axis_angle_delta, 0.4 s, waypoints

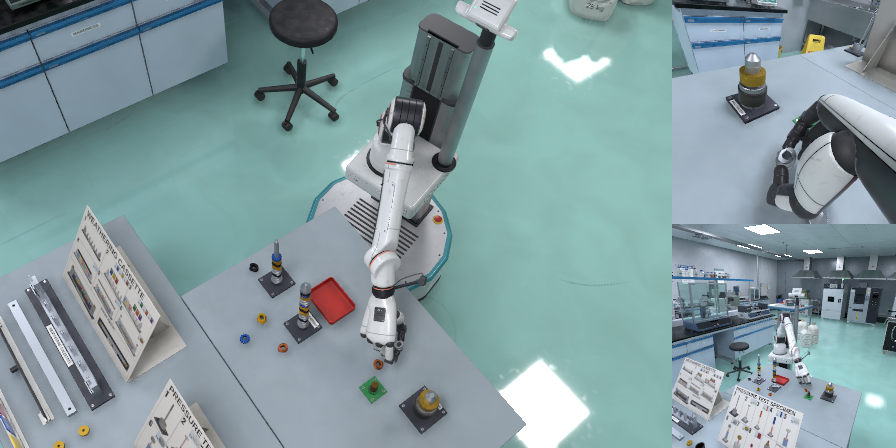R 639 433 33, -12 40 -91, 95 30 0, 11, tips 25 42 154, 25 87 156, 9 61 97, -14 57 87, -29 56 78. Base. Camera 1403 615 1805, -47 -28 -84, -61 79 8

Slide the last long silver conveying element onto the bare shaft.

position: 0.0 -6.0 5.4; rotation: 0.00 0.03 -1.00 12.7; gripper: 0.0; thumb: 0.1 0.7 -0.3; index: 0.1 -0.8 -0.3; middle: 0.0 0.0 -0.6; ring: -0.1 0.1 -0.5; little: 0.0 0.2 -0.4
